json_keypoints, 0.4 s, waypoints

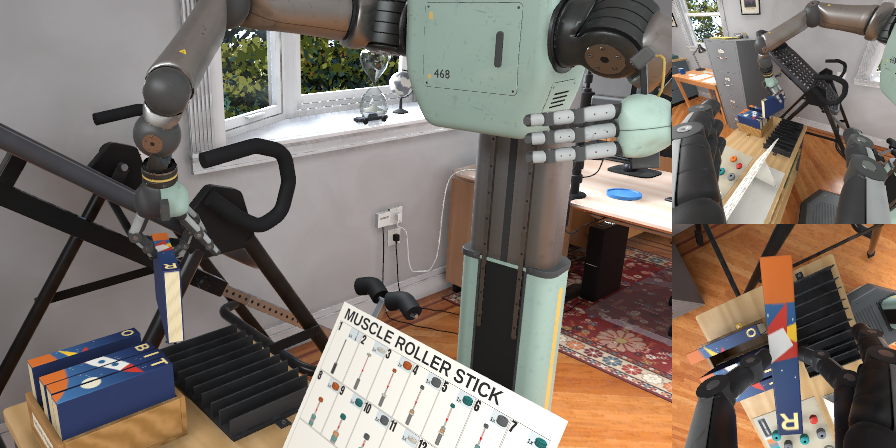R 582 -339 1050, -12 -23 -97, -89 45 0, 23, tips 0 -21 144, 23 77 145, 0 20 146, -23 89 140. L 353 269 1318, 25 -95 -16, -97 -25 -5, 126, tips 0 76 145, 23 -74 147, 0 -74 147, -23 -74 147. Base. Camera 1181 653 1485, -69 -65 -33, -68 73 0
{"right": {"points": [595.7, -311.2, 1165.6, 600.8, -348.7, 1049.7, 562.6, -329.4, 1049.7], "thumb": [0.0, -20.9, 144.1], "index": [23.0, 77.3, 145.2], "middle": [0.0, 19.6, 146.2], "ring": [-23.0, 88.8, 140.1]}, "left": {"points": [323.1, 383.5, 1336.8, 282.7, 250.8, 1314.2, 424.0, 287.1, 1321.1], "thumb": [0.0, 75.8, 144.9], "index": [23.0, -74.1, 146.5], "middle": [0.0, -74.1, 146.5], "ring": [-23.0, -74.1, 146.5]}, "base": [0.0, 0.0, 0.000]}

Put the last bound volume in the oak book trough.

{"right": {"points": [624.9, -316.8, 1165.5, 645.2, -345.0, 1049.8, 616.7, -350.4, 1049.7], "thumb": [0.0, 10.0, 128.1], "middle": [0.0, -25.7, 117.2], "ring": [-23.0, 89.1, 140.3]}, "left": {"points": [323.1, 383.5, 1336.8, 282.7, 250.8, 1314.1, 424.0, 287.0, 1321.2]}, "base": [0.5, 0.2, 0.001]}
